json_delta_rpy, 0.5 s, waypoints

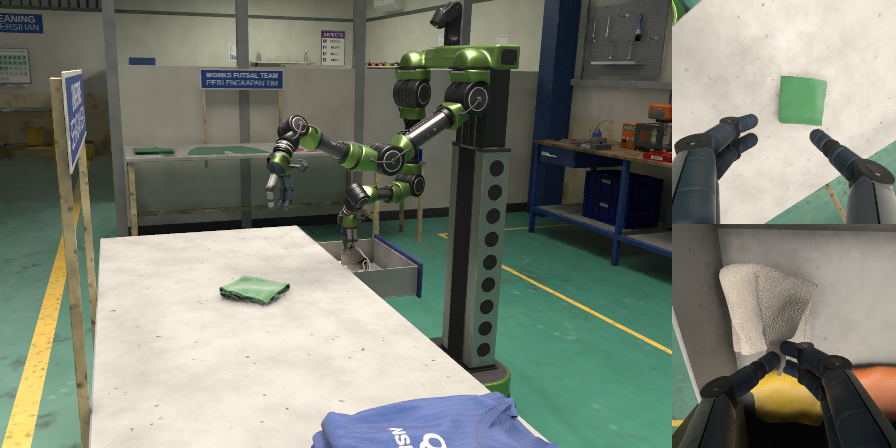R 383 -123 749, 1 0 -100, -11 99 0, 0, tips 0 -13 144, 12 4 146, -12 3 146. L 796 397 1052, 10 12 -99, 64 75 16, 56, tips 0 37 145, 12 -36 147, -12 -36 147. Base. Camera 1231 2202 1441, -31 -92 -23, -95 32 1

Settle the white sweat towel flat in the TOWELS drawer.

{"right": {"position": {"x": 3.7, "y": -21.7, "z": 19.8}, "rotation": {"roll": 0.0, "pitch": 0.1, "yaw": -2.1}, "thumb": {"thumb_x": 0.0, "thumb_y": 24.7, "thumb_z": -13.2}, "index": {"index_x": 0.0, "index_y": -18.9, "index_z": -10.4}, "middle": {"middle_x": 0.0, "middle_y": -18.3, "middle_z": -10.0}}, "left": {"position": {"x": -0.1, "y": -0.1, "z": 0.1}, "rotation": {"roll": -0.4, "pitch": 0.6, "yaw": -0.5}, "thumb": {"thumb_x": 0.0, "thumb_y": 0.7, "thumb_z": 0.1}, "index": {"index_x": 0.0, "index_y": 0.1, "index_z": 0.1}, "middle": {"middle_x": 0.0, "middle_y": 0.1, "middle_z": 0.1}}, "base": {"forward": -0.1, "left": 0.0, "turn_left": 0.0}}
